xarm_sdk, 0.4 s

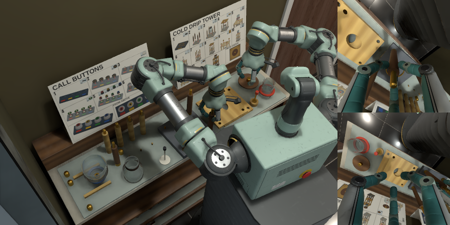R 418 -161 247, 0 0 -100, -14 99 0, 36, tips 0 -26 146, 23 13 146, -23 13 147. L 356 40 167, 1 0 -100, -100 10 -1, 23, tips 0 20 145, 17 -10 146, -17 -9 146. Base. Camera -392 571 1345, 56 -25 -79, -41 -91 0
right.set_servo_cartesian([417.7, -161.1, 246.5, -180.0, -0.1, -171.8])
right.set_gripper_position(218)
right.move_thumb(0.0, -26.4, 146.2)
right.move_index(22.7, 13.0, 146.3)
right.move_middle(-22.7, 12.7, 146.5)
left.set_servo_cartesian([356.2, 40.1, 166.8, -179.7, 0.2, -95.6])
left.set_gripper_position(139)
left.move_thumb(0.0, 19.8, 145.2)
left.move_index(16.6, -10.5, 146.1)
left.move_middle(-17.3, -8.9, 145.9)
base.move(0.0, 0.0, 0.0)

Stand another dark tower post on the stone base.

right.set_servo_cartesian([417.9, -161.1, 246.5, -180.0, -0.1, -171.8])
right.set_gripper_position(217)
right.move_thumb(0.0, -26.3, 146.2)
right.move_index(22.6, 12.9, 146.3)
right.move_middle(-22.7, 12.8, 146.5)
left.set_servo_cartesian([356.6, 46.5, 240.6, -179.8, 0.3, -93.0])
left.set_gripper_position(212)
left.move_thumb(0.0, 24.8, 146.2)
left.move_index(22.3, -13.2, 146.1)
left.move_middle(-22.9, -12.2, 146.0)
base.move(-0.1, 0.0, 0.0)
